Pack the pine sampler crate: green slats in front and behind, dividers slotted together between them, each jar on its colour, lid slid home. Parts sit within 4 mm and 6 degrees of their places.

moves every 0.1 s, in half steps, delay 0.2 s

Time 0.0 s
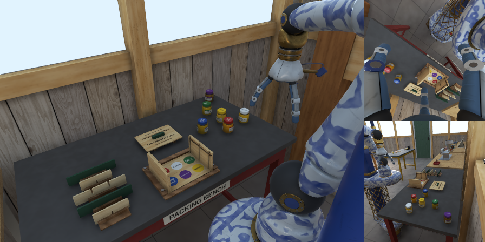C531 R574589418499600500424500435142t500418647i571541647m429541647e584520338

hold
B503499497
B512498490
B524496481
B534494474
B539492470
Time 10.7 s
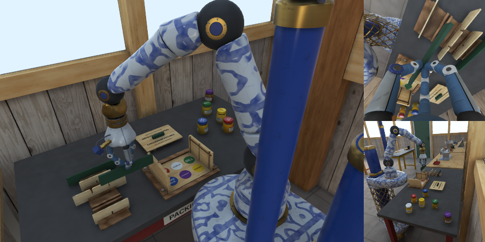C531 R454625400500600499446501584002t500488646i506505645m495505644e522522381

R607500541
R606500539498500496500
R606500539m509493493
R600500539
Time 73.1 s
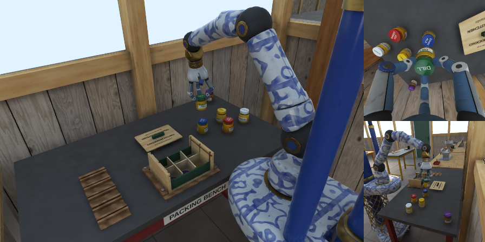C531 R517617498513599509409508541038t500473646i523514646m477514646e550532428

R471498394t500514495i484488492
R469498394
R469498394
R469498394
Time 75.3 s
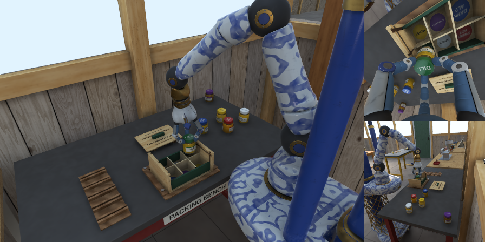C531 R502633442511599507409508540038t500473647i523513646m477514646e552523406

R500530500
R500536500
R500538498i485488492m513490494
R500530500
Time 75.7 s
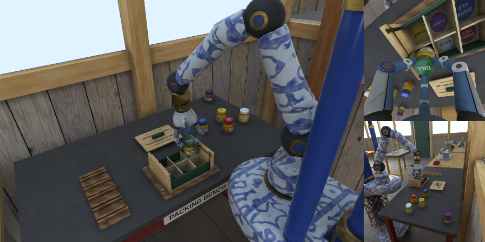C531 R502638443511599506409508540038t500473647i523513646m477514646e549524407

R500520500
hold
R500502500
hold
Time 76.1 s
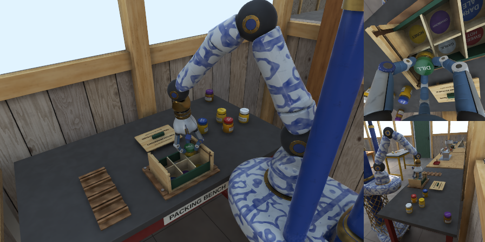C531 R502644443512599506409508540038t500473647i523513646m477514646e546526409

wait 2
R500500500t500507498i492494497m507495498
Rt500501500i499500500m501500500
Rt500499500i501500500m499500500
Rt500498500i501501500m499501500
Rt500498500i502500500m498500500
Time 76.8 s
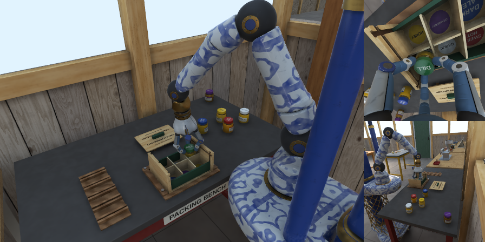C531 R502644443511599507409508540040t500472647i524514647m476515646e545526409

Rt500497500i502501500m498501500
Rt500497500i503501500m497501500
Rt500496500
Rm499500500
R502496500t500496500i501501500
R500480498t500495500i503502500m498501500
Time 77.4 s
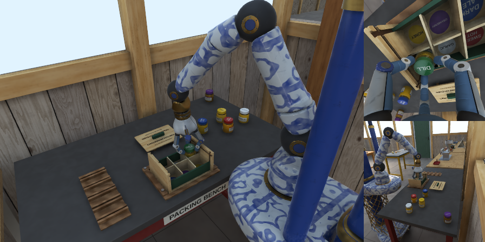C531 R502644443511599507409508540047t500468647i527516647m472516646e545526409

R498456500t500495500
R505434514t500498500
R518428533t500501500
R534450562m499501500
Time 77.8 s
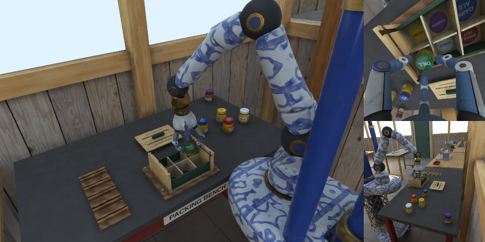C531 R502638443511599507408508540054t500463647i530517647m471517646e548525408

R548476585
R556494598500502498500
R556498598502502498500
R556500598
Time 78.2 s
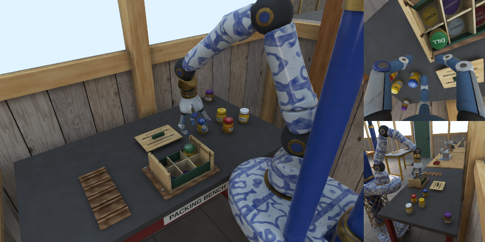C531 R510629457511599506409508540054t500465647i530517647m470517646e554522409

R555500600e496512534
R557500600
R556500598
R556500598504500498500
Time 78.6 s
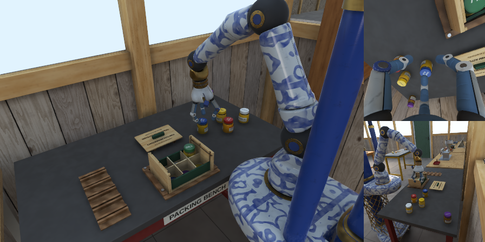C531 R522629477512599506409508540054t500465647i530517647m470518646e555524416

R556500598
R556500598
R556502598
R552514592
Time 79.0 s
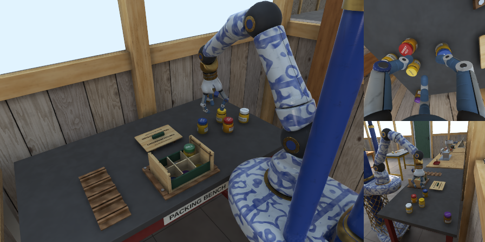C531 R534629498513599507409509540054t500465647i530517647m470518646e555529426

R547528583
R530540554
R516542527
R503528508
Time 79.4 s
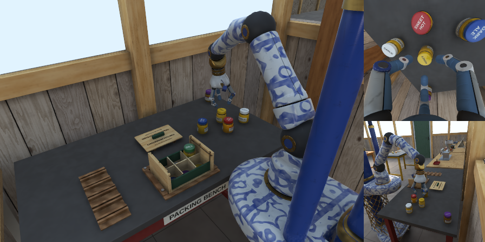C531 R544633516513599507409509541054t500465647i530517647m470518646e556536439

hold
hold
R500498498502500498500
hold
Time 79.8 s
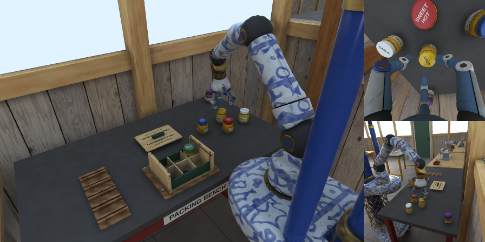C531 R545638518513599508409509540054t500465647i530517647m470518646e556540443

hold
R498516500500500502500
R496532502
R496540502
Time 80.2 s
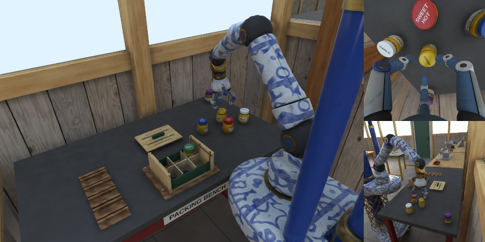C531 R545638518514599509409509541054t500465647i530517647m470518646e556539442

R498534500
R500520500
R500506500
hold
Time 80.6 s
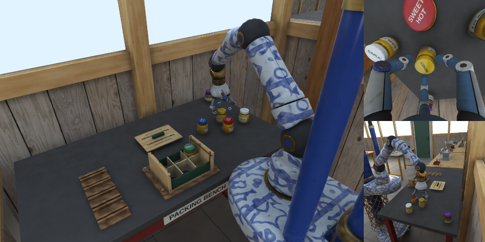C531 R545645518513599509409508540054t500465647i530517647m470518646e555542445

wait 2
R500500500t500503500i497498500m502499500
R500502500t500505500i495497500m507496500
Rt500505500m508495500
Rt500505500i495497500m504497500
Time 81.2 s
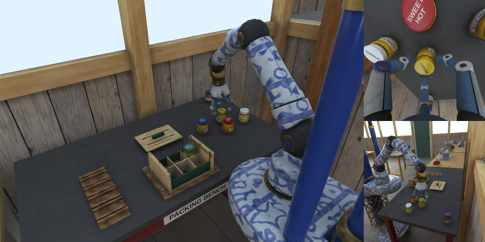C531 R545646518513599509409508540052t500466647i529517647m471517646e554542445

Rt500505500i495497500m504498500
Rt500501499i498499499m502499499
Rt500507497i490494496m511494496
Rt500514494i482490491m519489491
Rt500517493i479488489m522488489
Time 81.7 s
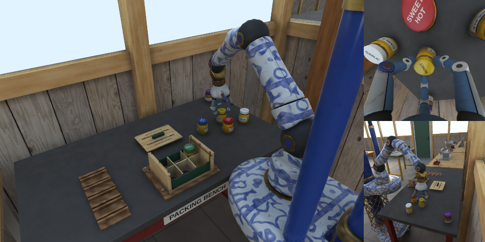C531 R545646518513599509409508540041t500471647i525514647m475514647e554543445

R500496500i478488489m522487489
R500480500
R500464500t500516494
R502456500
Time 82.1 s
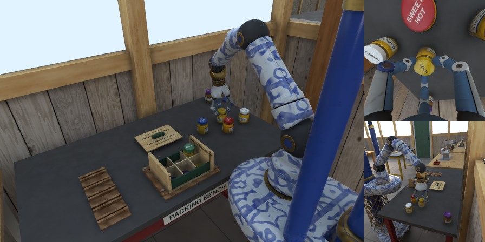C531 R545646518513599509409508540038t500473646i524513646m477513646e554543445

R500458500i478489489
R500474500
hold
hold
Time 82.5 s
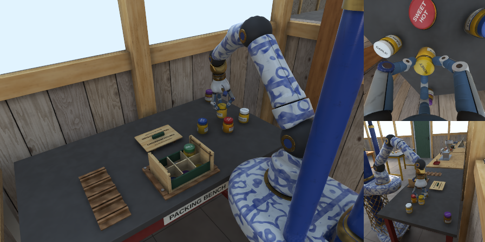C531 R545638518513599509409508541038t500473646i524513646m477513646e556540443

hold
R500478500
R500452500
R498424494
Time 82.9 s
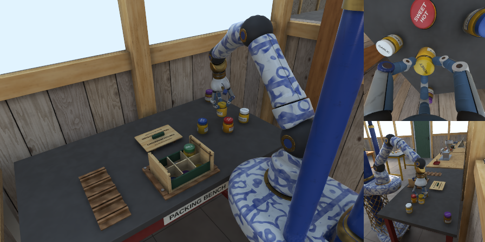C531 R545637518513599509409508540038t500473646i524513646m477513646e556539442

R493414484
R481426455
R471450426
R464476407
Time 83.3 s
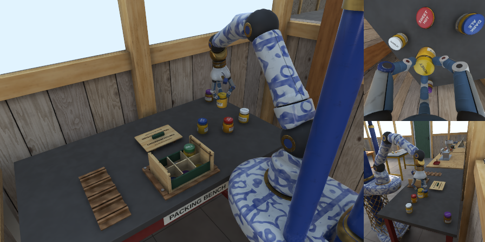C531 R544622516513599509409508541038t500473646i524513646m477513646e558535438

R460492401
R460500401
R459498399
R461498399498500502500
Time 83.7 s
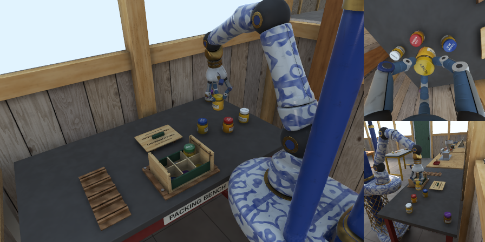C531 R536618497513599509409508541038t500473646i524513646m477513646e559526424

R461498399t500515494i479489490m521487489
R460500401
R459500399
R461498399
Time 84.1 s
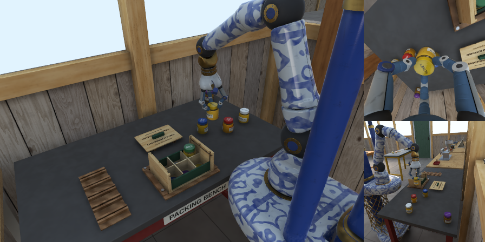C531 R528618476512599509409507541038t500473646i524513646m477513646e562521412

R461498399
R460498401
R460500401
R460500401498500502500
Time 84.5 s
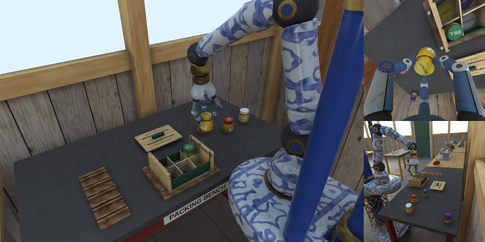C531 R519618455512599509409507540038t500473646i524513646m477513646e565518403

R462502403
R469518420
R480538443
R492552471
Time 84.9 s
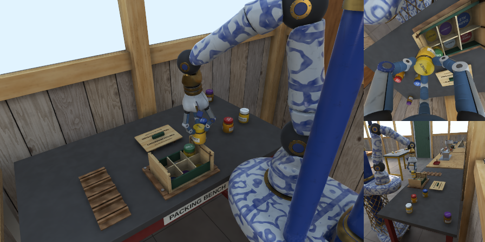C531 R511618435511599509409506540038t500473646i524513646m477513646e567517397

R500552494
R504542502
R504530502
R502516500
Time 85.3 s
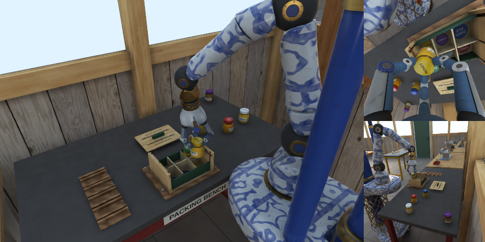C531 R509629430511599508409507540038t500473646i524513646m477513646e563518398

hold
hold
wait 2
R502502502500500502500
R506506502498500502500
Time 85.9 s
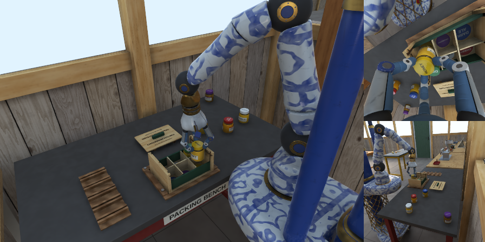C531 R509632430511599508409507540038t500473646i524513646m477513646e560519399

R506510502
R502514502
R500524500
R500532500
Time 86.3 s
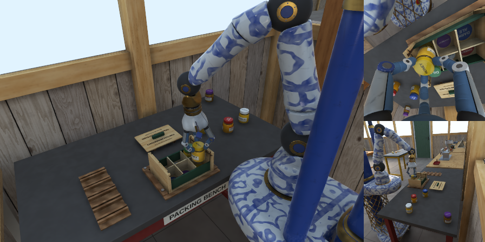C531 R510633430510599507409506540038t500473646i524513646m477513646e560519400

R500536500
R500536498
R500528498
R500518500
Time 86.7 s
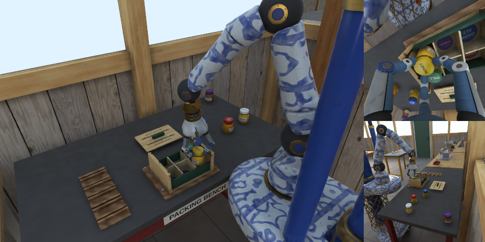C531 R510640430510599507409506540038t500473646i524513646m477513646e556520402

R500508500
hold
hold
hold
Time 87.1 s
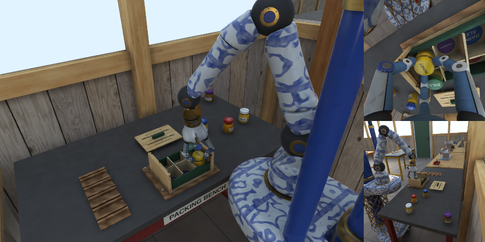C531 R510645430510599507409506540038t500473646i524513646m477513646e553522404

hold
R500502500t500508498i489495496m511493496
Rt500499500i499500500m501500500
Ri501500500m499500500
Rt500499500i501501500m499501500
Rt500498500i502501500m499501500
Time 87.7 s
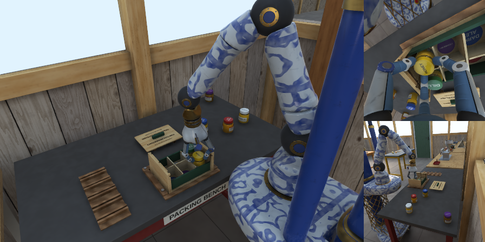C531 R510645430510599508409506540040t500472646i524514647m476514646e553522404

Rt500497500i502501500m498501500
Ri502501500
Rt500500499
R500496500t500499500i502502500m497502500
R498478500t500497501i503502500m496502500
R498456500
R505434510500506502500
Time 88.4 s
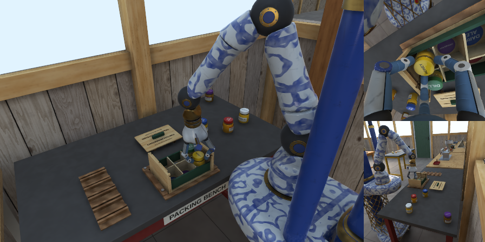C531 R510645430510599507409506540046t500469646i528515647m473515647e553522404

R514426527500514504500i501501500m499501500
R529446548500524506500
R540474565497532508500
R545494575497538508500
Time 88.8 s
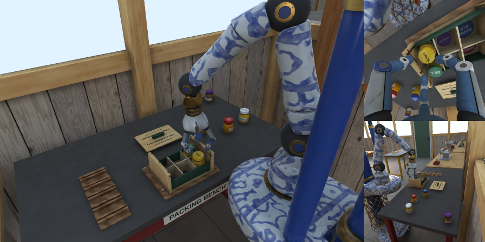C531 R511633432509599507411505544053t500466647i530517647m470517647e561519400

R545498575497538508500
R545500575497538508500
R545500575497538508500
R545500575495538508500
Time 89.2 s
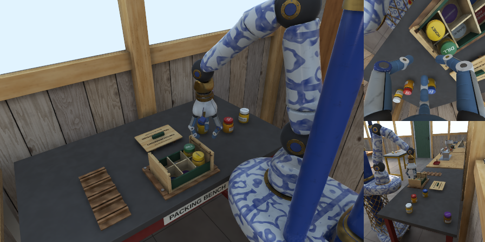C531 R520629447504600503424501565054t500466647i530517647m470517647e566518402

R545500575495536508500
R545500575495538508500
R545500575496538506500
R545500573494538506500
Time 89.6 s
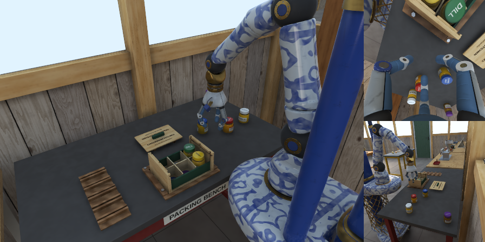C531 R529629462498600499445500583054t500466647i530517647m470517647e566519407

R545500573494536506500
R545500575494536506500
R545504575494538506500
R545516573492538503500
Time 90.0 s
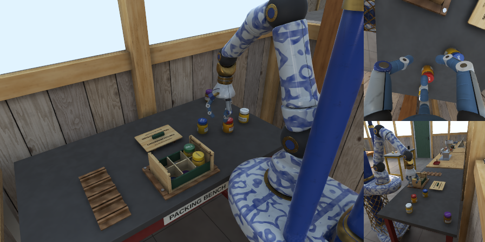C531 R539629477493600495469502595054t500466647i530517647m470517647e565522416

R542528567492534503500e488534561
R529538546496522504500
R514540525498512502500
R505528508
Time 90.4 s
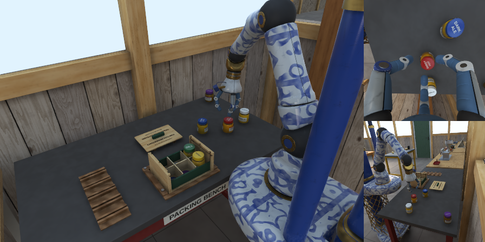C531 R548632492488599492495508600054t500466647i530518647m470517647e564528429

hold
hold
hold
hold
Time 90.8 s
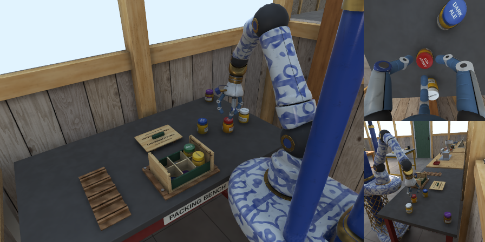C531 R550638496487599491501509600054t500466647i530518647m470517647e563531434

R500516500502500500500
R498532500
R498538500
R500534498
